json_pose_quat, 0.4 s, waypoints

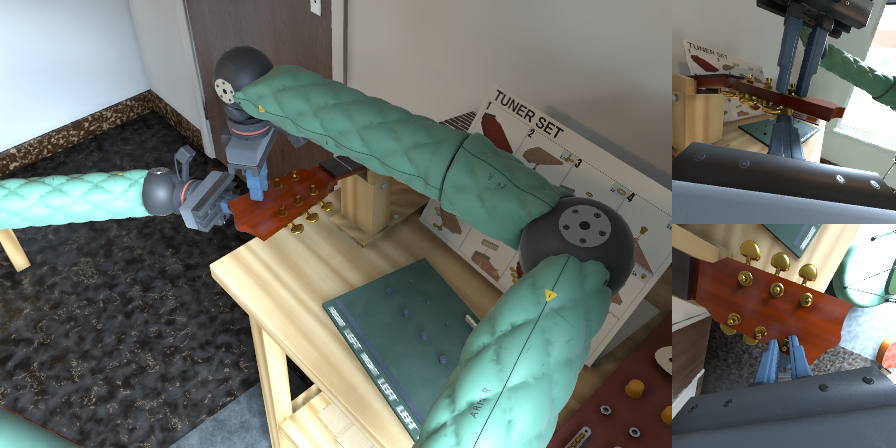R 699 176 1023, -1 -1 -100, -96 -27 1, 15. L 699 186 973, 6 -98 17, -100 -6 0, 0. Base. Camera 73 -295 1719, 62 33 -71, 46 -89 -1
{"right": {"position": [0.699, 0.176, 1.023], "rotation": [0.004, 0.796, -0.606, -0.001], "gripper": 0.015}, "left": {"position": [0.699, 0.186, 0.973], "rotation": [0.526, 0.467, -0.442, 0.557], "gripper": 0.000}, "base": [0.000, 0.000, 0.000]}

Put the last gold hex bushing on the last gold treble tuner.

{"right": {"position": [0.699, 0.175, 1.031], "rotation": [0.003, 0.797, -0.603, -0.001]}, "left": {"position": [0.699, 0.185, 0.977], "rotation": [0.529, 0.464, -0.439, 0.559]}}
